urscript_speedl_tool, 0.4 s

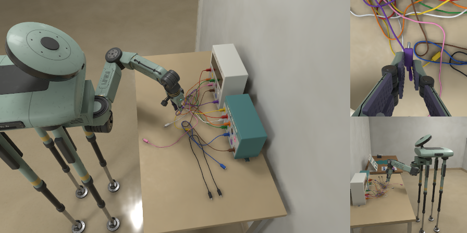R 23 1042 930, 18 97 16, 65 0 -76, 12. Base. Camera 1175, 0 77 64, 100 0 0

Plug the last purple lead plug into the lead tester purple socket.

speedl(in_tool([-0.011, 0.263, 0.007, -0.21, 0.01, 0.86]), a=5)
rq_move(255)
set_base([0.000, 0.000, 0.000])
